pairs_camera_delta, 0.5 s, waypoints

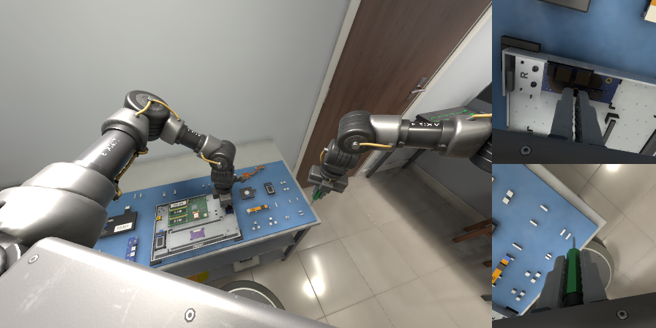R 265 112 609, 0 67 74, 92 29 -26, 16. L -95 176 726, -7 68 73, 26 72 -65, 5. Base. Head 14 48. Camera 695, 0 -67 -74

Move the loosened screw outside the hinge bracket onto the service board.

R: position x=+0 y=+0 z=+0 grip=-16 | L: position x=-2 y=-12 z=-10 rotation rx=+0.1 ry=+0.0 rz=-0.1 grip=+1 | base forward=+0 left=+0 turn_left=+0.0 | head pan=-0.1 tilt=+0.0
